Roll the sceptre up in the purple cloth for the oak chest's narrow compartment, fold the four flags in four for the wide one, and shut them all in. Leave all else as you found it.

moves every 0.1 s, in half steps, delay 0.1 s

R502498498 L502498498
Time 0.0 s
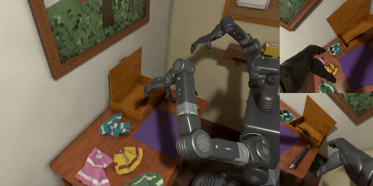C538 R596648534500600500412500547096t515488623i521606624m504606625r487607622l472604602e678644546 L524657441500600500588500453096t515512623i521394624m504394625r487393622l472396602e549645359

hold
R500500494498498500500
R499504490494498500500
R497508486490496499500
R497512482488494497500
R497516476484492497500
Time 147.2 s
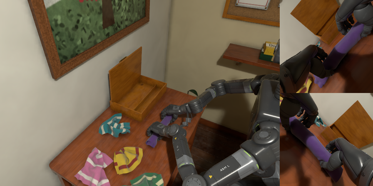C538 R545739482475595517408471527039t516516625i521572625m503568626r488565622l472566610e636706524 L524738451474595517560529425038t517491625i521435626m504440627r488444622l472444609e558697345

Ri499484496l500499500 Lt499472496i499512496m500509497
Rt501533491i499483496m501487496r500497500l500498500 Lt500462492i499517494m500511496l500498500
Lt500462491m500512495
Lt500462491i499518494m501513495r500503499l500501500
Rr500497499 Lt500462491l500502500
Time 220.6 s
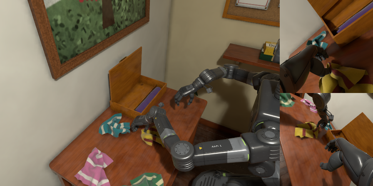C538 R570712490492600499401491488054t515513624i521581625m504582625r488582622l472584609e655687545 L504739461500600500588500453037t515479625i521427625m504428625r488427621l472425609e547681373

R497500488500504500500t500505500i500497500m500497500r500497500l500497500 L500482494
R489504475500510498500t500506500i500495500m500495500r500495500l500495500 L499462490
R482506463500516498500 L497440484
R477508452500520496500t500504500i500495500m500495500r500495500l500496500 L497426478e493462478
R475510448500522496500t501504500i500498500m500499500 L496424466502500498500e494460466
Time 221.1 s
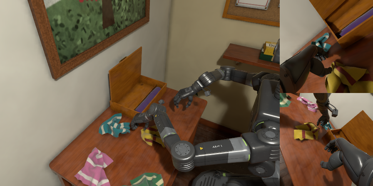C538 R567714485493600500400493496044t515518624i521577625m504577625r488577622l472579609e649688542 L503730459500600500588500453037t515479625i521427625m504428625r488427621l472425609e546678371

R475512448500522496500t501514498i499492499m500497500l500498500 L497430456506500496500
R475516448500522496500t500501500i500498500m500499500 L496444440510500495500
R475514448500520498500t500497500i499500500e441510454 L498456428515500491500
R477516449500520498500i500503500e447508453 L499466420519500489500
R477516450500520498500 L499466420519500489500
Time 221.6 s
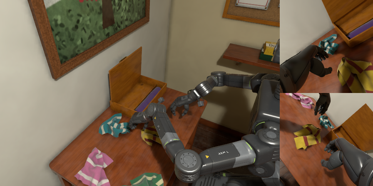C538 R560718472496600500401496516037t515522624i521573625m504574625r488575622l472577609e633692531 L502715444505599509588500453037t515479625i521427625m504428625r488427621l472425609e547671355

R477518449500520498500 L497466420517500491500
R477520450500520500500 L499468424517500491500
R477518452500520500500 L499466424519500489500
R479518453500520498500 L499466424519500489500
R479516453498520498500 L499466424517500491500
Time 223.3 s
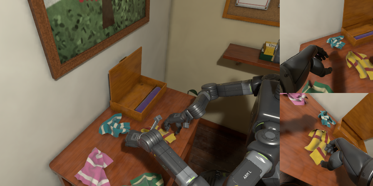C538 R549727448500600500412500547040t515519624i521574625m504574625r488575622l472577609e612697502 L501700408520591537588500453037t515479625i521427625m504428625r488427621l472425609e564667319

hold
hold
R500506500500498500500t500501500i500499500m500499500r500499500l500499500
R500514500500496500500t500505500
R498524500500494500500t500501500
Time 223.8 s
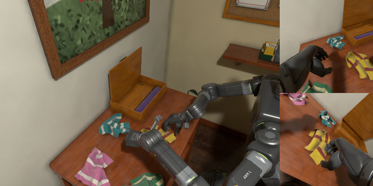C538 R548728448500600500411500546039t515520624i521574625m504574625r488574622l472576609e612697502 L501700408520591537588500453037t515479625i521427625m504428625r488427621l472425609e564667319

R496530498500492500500t500505500i500498500m500499500
R496532498500492500500t500498500i501500500
R498534500
R500534500500498502500i500501500
R502532500
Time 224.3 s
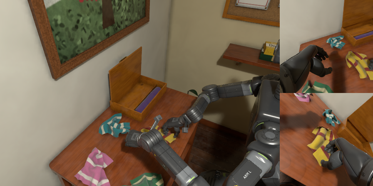C538 R547737448500600500409500541037t515521624i521573625m504573625r488574622l472576609e614700502 L501700408520591537588500453037t515479625i521427625m504428625r488427621l472425609e564667319

R502526500
R502520502
R502510500
hold
Rm500501501
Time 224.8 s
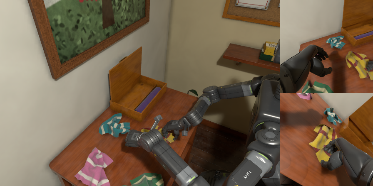C538 R547742447499600500409499541037t515520624i521573625m504572625r488574622l472576609e616703502 L501700408520591537588500453037t515479625i521427625m504428625r488427621l472425609e564667319

Rt500500501i500501501
Rt500502501i500499501m500499501r500497500l500497500
Rt500504500i500497500m500496500r500494500l500495500
Rt500505500i500495500m500495500
Rt500506500i500495500m500495500r500494500l500495500
Ri500496500m500495500r500494500l500495500
Rt500505500i500495500m500495500r500494500l500495500
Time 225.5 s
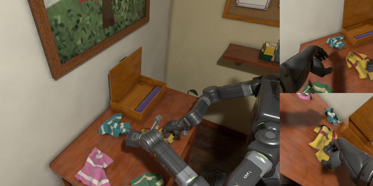C538 R547742447499600500409499541030t515524625i521569625m504568625r488568622l472571609e616703502 L501700408520591537588500453037t515479625i521427625m504428625r488427621l472425609e564667319

Rt500506500i500495500m500495500r500494500l500495500
Rt500506500i500495500m500495500r500494500l500494500
Rt500506500i501495500m500495500r500494500l500494500
Rt500507500i501494500m500495500r500494500l500494500
Rt501507499i500494500m500495500r500494500l501494500
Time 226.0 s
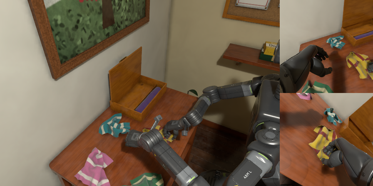C538 R547742447499600500409499541018t514530625i521564626m504562625r488558622l472562609e616703502 L501700408520591537588500453037t515479625i521427625m504428625r488427621l472425609e564667319

Rt501508499i500494500m500495500r500494499l501494500
R504508502t500508499i500494500m500495500r500494499l500494500
Ri500493500m500495500r500494500l500494500
Rt500507499i500498499m500494499l500494500
Rt500502499m500494500
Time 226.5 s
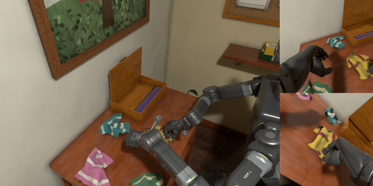C538 R547741447499600500409499541006t515535625i521557627m504555626r488549622l472553610e616703502 L501700408520591537588500453037t515479625i521427625m504428625r488427621l472425609e564667319

Rm500495500
Rm500495500
Rt501508498i500497499m501499499r500501500l500501500
Rt501516495i499493498m501498498
Rt502524491i499489496m501497497
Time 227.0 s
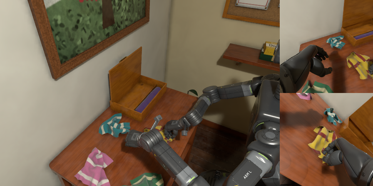C538 R547742447499600500409499541001t515537625i521556625m504549625r488547622l472549609e616703502 L501700408520591537588500453037t515479625i521427625m504428625r488427621l472425609e564667319

Rt502523491
hold
hold
hold
hold
hold
R502506502
hold
hold
R502506504
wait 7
R502496504
R502484506
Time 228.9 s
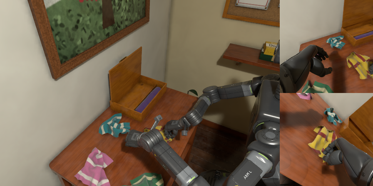C538 R547742447499600500409499541000t515539624i521555625m504551625r488548622l472550610e616703502 L501700408520591537588500453037t515479625i521427625m504428625r488427621l472425609e564667319

R502466508e492480507
R501452510500498500500
R503446512
R503446516500496500500
R503450520500496500500
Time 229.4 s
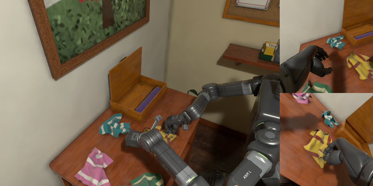C538 R547732450500600500408500540000t515539624i521555625m504552625r488548622l472550610e614699504 L501700408520591537588500453037t515479625i521427625m504428625r488427621l472425609e564667319

R503452524500494500500
R504454526500494500500
R504452526500494500500
R503462520
R503472514500496500500
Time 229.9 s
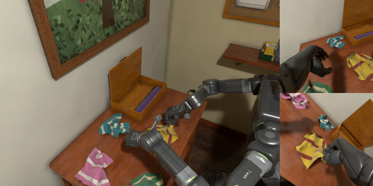C538 R547720456500600500406500535000t515540624i521555625m504552625r488548622l472550610e615693510 L501700408520591537588500453037t515479625i521427625m504428625r488427621l472425609e564667319

R504484506
hold
hold
hold
R502498502
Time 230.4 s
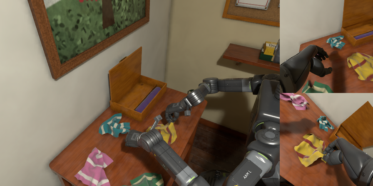C538 R547717457500600500406500534000t515540624i521555625m504552625r488548622l472550610e615692511 L501700408520591537588500453037t515479625i521427625m504428625r488427621l472425609e564667319

hold
hold
hold
hold
hold
R502488504e498488504 L506498502504500498500
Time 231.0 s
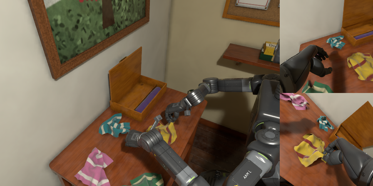C538 R547717458500600500406500534000t515540624i521555625m504552625r488548622l472550610e615692511 L501700408520591537588500453037t515479625i521427625m504428625r488427621l472425609e564667319

R501476510500498502500 L510500505508500496500
R503460516500496504500 L514502507512500495500
R503452520502496504500 L517502509514500493500
R501446520502496504500e497460520 L517502509517500491500
R501446520502496504500e496446526 L518504507517500491500
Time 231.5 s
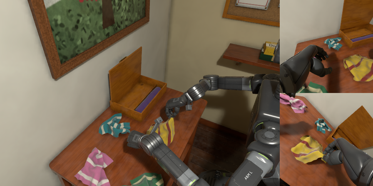C538 R547709461498600501405497532000t515540624i521555625m504552625r488548622l472550610e615688514 L504701410524586546588500453037t515479625i521427625m504428625r488427621l472425609e565668318

R501446520502496504500e501452524 L518504507517500491500
R501446520502496504500 L517504509517500491500
R503446520500496504500 L517504509517500491500
R505446518502496504500 L517504509517500491500
R505444516502496506500 L517504509517500491500
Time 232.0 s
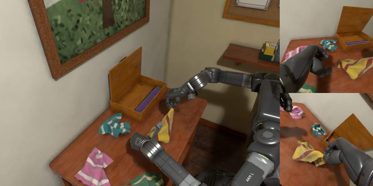C538 R546695466494600502404494528000t515540624i521555625m504552625r488548622l472550610e615677520 L508702412531575558588500453037t515479625i521427625m504428625r488427621l472425609e568669315

R505444514502496506500 L517504509517500491500
R505444514502498506500 L517504509517500491500
R505444512502498506500 L517504509517500491500
R505444512502498508500 L519504509517500491500
R505444514502498506500 L519504509517500491500
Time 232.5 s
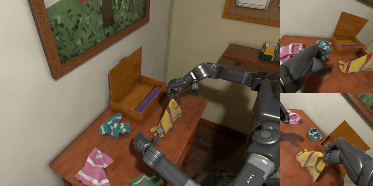C538 R547681470488599503404488525000t515540624i521555625m504552625r488548622l472550610e616670522 L512704415537563569588500453037t515479625i521427625m504428625r488427621l472425609e570671314

R505446514502498506500e504468508 L517504509517500491500e504504496
R505446512502498506500 L515506509516500493500e504504496
R507444512502496506500 L517506509517500491500
R507446512502496506500 L517506509517500491500
R505454510500498506500 L513502509514500493500
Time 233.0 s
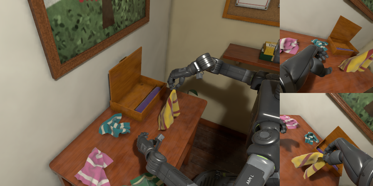C538 R547667473482598505404482523000t515540624i521555625m504552625r488548622l472550610e616663524 L516705417541548577588500453037t515479625i521427625m504428625r488427621l472425609e571673313

R504466508500500504500 L512502507510500495500
R504482506
hold
hold
hold
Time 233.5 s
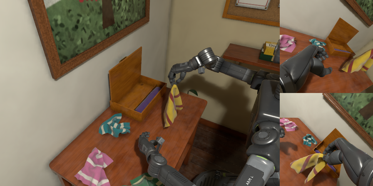C538 R547661474480598504405480522000t515540624i521555625m504552625r488548622l472550610e617659525 L518705419542542580588500453037t515479625i521427625m504428625r488427621l472425609e572675312

hold
hold
L504496502
hold
hold
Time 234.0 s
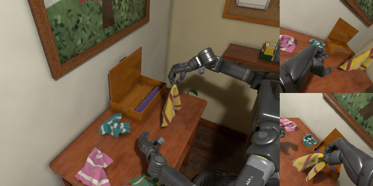C538 R547661474480598504405480522000t515540624i521555625m504552625r488548622l472550610e617659525 L518705419542542580588500453037t515479625i521427625m504428625r488427621l472425609e572675313

hold
hold
hold
hold
hold
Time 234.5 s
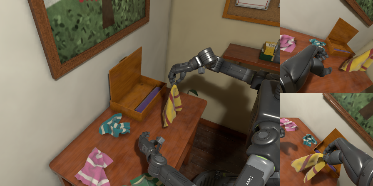C538 R547661474480598504405480522000t515540624i521555625m504552625r488548622l472550610e617660525 L518705419542542580588500453037t515479625i521427625m504428625r488427621l472425609e572675313

hold
hold
hold
hold
hold
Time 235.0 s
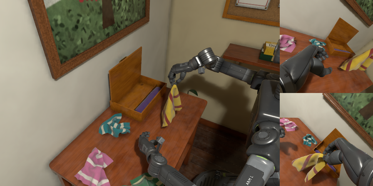C538 R547661474480598504405480522000t515540624i521555625m504552625r488548622l472550610e617660525 L518705419542542580588500453037t515479625i521427625m504428625r488427621l472425609e572675313

hold
hold
hold
hold
hold
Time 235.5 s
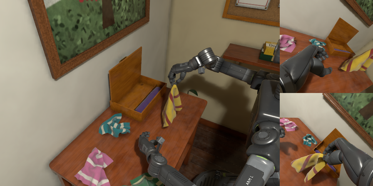C538 R547661474480598504405480522000t515540624i521555625m504552625r488548622l472550610e617660525 L518705419542542580588500453037t515479625i521427625m504428625r488427621l472425609e572675313

hold
hold
hold
hold
hold
hold
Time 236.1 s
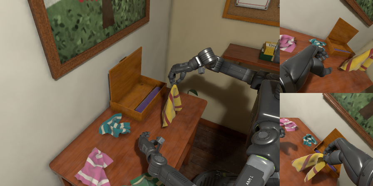C538 R547661474480598504405480522000t515540624i521555625m504552625r488548622l472550610e617660525 L518705419542542580588500453037t515479625i521427625m504428625r488427621l472425609e572675313

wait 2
Le504512500
Le506522500
Le506528502
Le508530502
Le508528502
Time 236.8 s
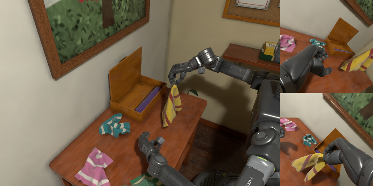C538 R548661474480598504405480522000t515540624i521555625m504552625r488548622l472550610e617660525 L518705419542542580588500453037t515479625i521427625m504428625r488427621l472425609e573678313

Le508534504
Le510538507
L504498502e509540509
Le511542511
R502498500 L504498502e511544513
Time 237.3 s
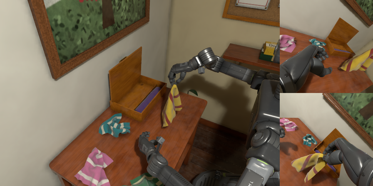C538 R547661474480598504405480522000t515540624i521555625m504552625r488548622l472550610e617659525 L518705419542542580588500453037t515479625i521427625m504428625r488427621l472425609e575687314

R500496500500504502500 L508496506500498500500e509530509
R496498502500508500500 L513496511500494500500e508512498
R492498504500514500500 L521492519502490500500
R488498505500520500500 L527492524502486500500
R486496503500522500500e489470483 L530490526502486500500
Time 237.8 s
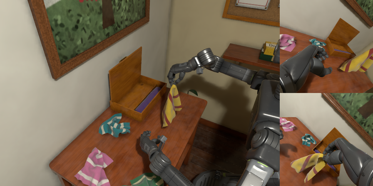C538 R546661474481598505406480528000t515540624i521555625m504552625r488548622l472550610e616659523 L520705421539542582590500457037t515479625i521427625m504428625r488427621l472425609e577693315

R486498503500522500500e495462490 L530490526502486500500
R486496505500522500500e497458490 L528492526502486500500
R486498505500522500500e495460486 L530492526502486500500
R486496503500522500500e495458484 L530490528502486500500
R486500503500520500500e495458482 L532490528502486500500
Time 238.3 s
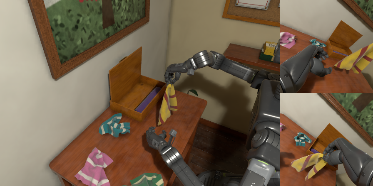C538 R541661475482598509413480546000t515540624i521555625m504552625r488548622l472550610e614650520 L527703428528540587595500469037t515479625i521427625m504428625r488427621l472425609e578686312

R486498505500520500500e495464482 L530492528502486498500
R488496503498520500500e493462478 L528490526502486498500
R488498503498522498500e493464476 L528494526502486500500e507536512
R486496505500522500500e494462472 L528490526502486500500e516564531
R486498503500522500500e494466470 L528492528502486500500e520582541
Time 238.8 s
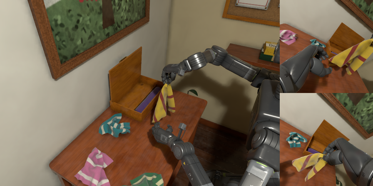C538 R537661476485598511424481562000t515540624i521555625m504552625r488548622l472550610e613640514 L534702435517538591598500481037t515479625i521427625m504428625r488427621l472425609e580696315

R486498503500520500500e494468470 L528494526502484500500e519576545
R486496503500520500500e494468468 L528490528500484500500e513560545
R486496505500522500500e492474465 L530490528502486500500
R486496505498522500500e488482463 L530492528502486500500
R486498503498520500500e484492463 L530494526502486500500
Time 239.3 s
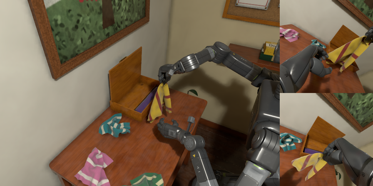C538 R533661477488598514437482576000t515540624i521555625m504552625r488548622l472550610e611631506 L540700442505537593600500495037t515479625i521427625m504428625r488427621l472425609e584714327

R490498503500516500500e488494469 L525492522502490500500
R494498504500512500500e493492478 L517492517500492500500
hold
hold
L504500500
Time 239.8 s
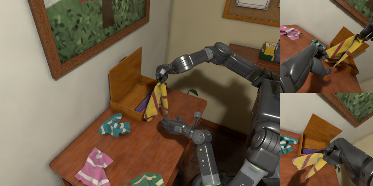C538 R530661478491599514448483583000t515540624i521555625m504552625r488548622l472550610e609629500 L545698447496536593600500504037t515479625i521427625m504428625r488427621l472425609e587723337

hold
hold
hold
hold
hold
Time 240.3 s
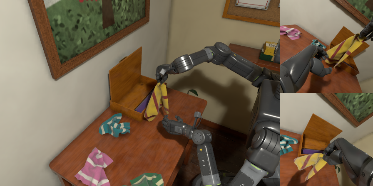C538 R530661478491599515447483583000t515540624i521555625m504552625r488548622l472550610e609629500 L545699446496536593600500504037t515479625i521427625m504428625r488427621l472425609e587723337

hold
hold
hold
hold
hold
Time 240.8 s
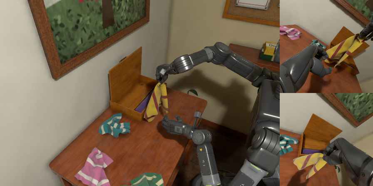C538 R530661478491599515447483583000t515540624i521555625m504552625r488548622l472550610e609629500 L545699446497536593600500504037t515479625i521427625m504428625r488427621l472425609e587723337

hold
hold
hold
hold
hold
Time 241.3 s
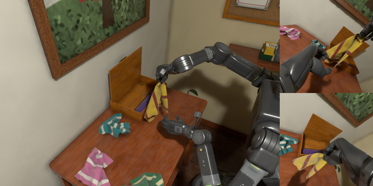C538 R530661478491599515447483583000t515540624i521555625m504552625r488548622l472550610e609629500 L545699446497536593600500504037t515479625i521427625m504428625r488427621l472425609e587723337

hold
hold
L502500508500498500500
L501504518502496500500
L502510530502494500500
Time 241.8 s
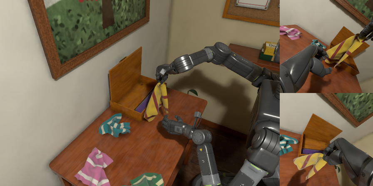C538 R530661478491599515447483583000t515540624i521555625m504552625r488548622l472550610e609629500 L545699447496536593600500504037t515479625i521427625m504428625r488427621l472425609e587723338

L500514536500492500500
L500514538500492500500
L500516538502492500500
L500514538502492502500
L500514538502492502500
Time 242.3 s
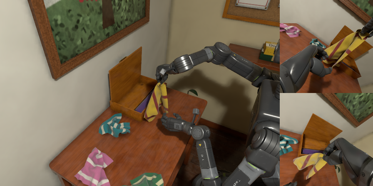C538 R530661478491599515447483583000t515540624i521555625m504552625r488548622l472550610e609629500 L544703456490535593599500511037t515479625i521427625m504428625r488427621l472425609e590730350

L498514538
L498514540e498508536
L498512538
L498510538
L498508530
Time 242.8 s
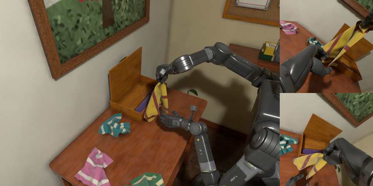C538 R530661478491599515447483583000t515540624i521555625m504552625r488548622l472550610e608630500 L542707466487534593599500514037t515479625i521427625m504428625r488427621l472425609e591734361

R504496500 L501506522
L501502512
hold
hold
hold
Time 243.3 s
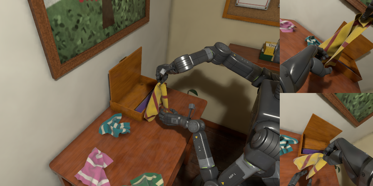C538 R530661478491599515447483583000t515540624i521555625m504552625r488548622l472550610e609629500 L542709471487534593599500514037t515479625i521427625m504428625r488427621l472425609e592735366

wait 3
L502498498
hold
L502498500
hold
Lt500496500i500502500m500503500r500502500l500503500
Lt500493500i500504500m500505500r500505500l500505500
Lm500505500l500505500
Lt500495500i500504500m500505500r500505500l500505500
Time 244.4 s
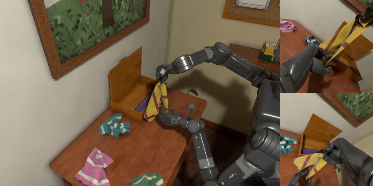C538 R530661478491599515447483583000t515540624i521555625m504552625r488548622l472550610e609630500 L541709471487534593599500514032t515476625i521429625m504430625r488429621l472427609e592735365

Lt500495500i500504500m500505500r500505500l500505500
Lt500495500i500504500m500505500l500505500
Lt500496500i500504500m500505500r500505500l500505500
Lt500495500i500504500m500505500r500505500l500505500
Lt500495500i500504500m500505500r500505500l500505500
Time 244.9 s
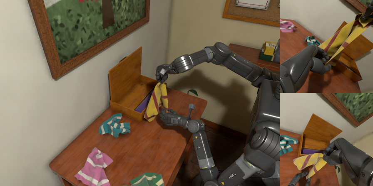C538 R530661478491599515447483583000t515540624i521555625m504552625r488548622l472550610e609630500 L541709471487534593599500514017t515469625i521435625m504438625r488436621l472435609e592735365

Lt500495500i500504500m500505500r500505500l500505500
Lt500495500i500504500m500505500r500505500l500505500
Lt500495500i500504500m500505500r500505500l500505500
Lt500495500i500504500m500506500r500505500l500505500
Lt500495500i500505500m500506500r500505500l500505500
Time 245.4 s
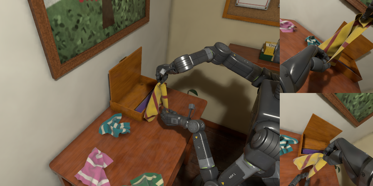C538 R530661478491599515447483583000t515540624i521555625m504552625r488548622l472550610e609630500 L541709471487534593599500514003t515462625i521441625m504445626r488444622l472443609e592735365

Lt500494500i500505500m500506500r500505500l500505500
Li500505500m500506499r500505500l501505500
Li500506500r500505500
Lt499497498i500507499
Li499508498l500501500
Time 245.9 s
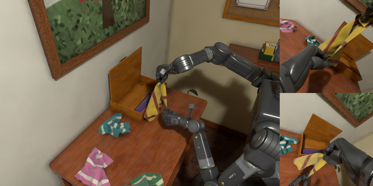C538 R530661478491599515447483583000t515540624i521555625m504552625r488548622l472550610e609630500 L541709471487534593599500514000t516459626i522445627m503451626r488451622l472450609e592735365

Lt500485496i499507497m501504498
Lt501476493i498510496m501505497
Lt502469489i498513494m501507496
hold
hold
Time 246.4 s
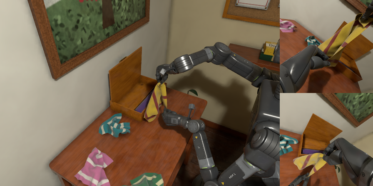C538 R530661478491599515447483583000t515540624i521555625m504552625r488548622l472550610e609630500 L541709471487534593599500514000t515457626i521445627m503452626r488453622l472451609e592735365

hold
hold
hold
hold
hold
